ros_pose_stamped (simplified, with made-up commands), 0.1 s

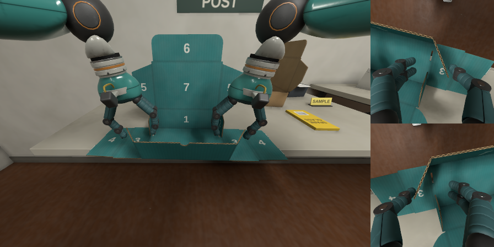R 480 -129 872, 6 14 -99, 14 98 15, 66, tips 0 -42 146, 12 41 147, -12 40 147. L 483 129 874, 6 -14 -99, -13 98 -15, 65, tips 0 42 146, 12 -41 147, -12 -40 147. Base. Head 0 30. Camera 199 0 1059, 87 0 -50, 0 -100 0
right_pose: {position: {x: 0.4802, y: -0.1286, z: 0.8718}, orientation: {x: 0.071, y: 0.995, z: 0.072, w: 0.024}}
right_gripper: {position: 0.0657}
right_thumb: {thumb_x: 0.0000, thumb_y: -0.0422, thumb_z: 0.1458}
right_index: {index_x: 0.0115, index_y: 0.0407, index_z: 0.1469}
right_middle: {middle_x: -0.0115, middle_y: 0.0404, middle_z: 0.1466}
left_pose: {position: {x: 0.4827, y: 0.1293, z: 0.8736}, orientation: {x: -0.068, y: 0.995, z: -0.073, w: 0.024}}
left_gripper: {position: 0.0651}
left_thumb: {thumb_x: 0.0000, thumb_y: 0.0418, thumb_z: 0.1455}
left_index: {index_x: 0.0115, index_y: -0.0405, index_z: 0.1466}
left_middle: {middle_x: -0.0115, middle_y: -0.0403, middle_z: 0.1467}
base: {forward: 0.0000, left: 0.0000, turn_left: 0.000}
head: {pan: -0.001, tilt: 0.525}

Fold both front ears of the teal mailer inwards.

right_pose: {position: {x: 0.4802, y: -0.1296, z: 0.8785}, orientation: {x: 0.071, y: 0.995, z: 0.072, w: 0.024}}
right_gripper: {position: 0.0658}
right_thumb: {thumb_x: 0.0000, thumb_y: -0.0420, thumb_z: 0.1458}
right_index: {index_x: 0.0115, index_y: 0.0411, index_z: 0.1469}
right_middle: {middle_x: -0.0115, middle_y: 0.0407, middle_z: 0.1466}
left_pose: {position: {x: 0.4822, y: 0.1308, z: 0.8802}, orientation: {x: -0.068, y: 0.995, z: -0.073, w: 0.024}}
left_gripper: {position: 0.0656}
left_thumb: {thumb_x: 0.0000, thumb_y: 0.0419, thumb_z: 0.1455}
left_index: {index_x: 0.0115, index_y: -0.0410, index_z: 0.1467}
left_middle: {middle_x: -0.0115, middle_y: -0.0407, middle_z: 0.1467}
